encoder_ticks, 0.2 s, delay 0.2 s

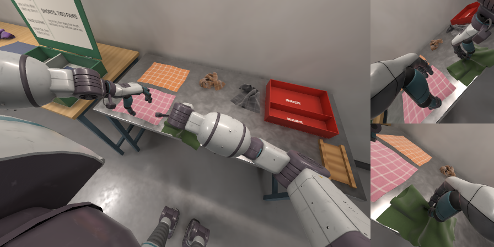R joints 66 12 -83 112 12 -96 80, 529 197 56, 3 1 -100, 99 11 3, 5, tips 22 46 152, 30 72 154, 6 72 154. L joints 65 101 -76 136 41 -30 48, 457 407 163, 7 -3 -100, -96 25 -8, 80, tips 21 -8 153, 30 -108 154, 6 -108 154. Torso joints 513. Base. Head 24 57. Camera 156 28 671, 49 22 -84, 41 -91 0
2804,2186,1108,3317,2182,954,2960,5,22,46,152,30,72,154,6,72,154,2793,3202,1182,3598,2520,1704,2596,80,21,-8,153,30,-108,154,6,-108,154,513,0,0,2048,2323,2701

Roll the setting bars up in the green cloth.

2803,2187,1108,3325,2182,947,2961,16,21,40,153,30,75,154,6,76,154,2793,3202,1182,3598,2520,1704,2596,81,22,-7,153,30,-109,154,6,-109,154,513,0,0,2048,2322,2701
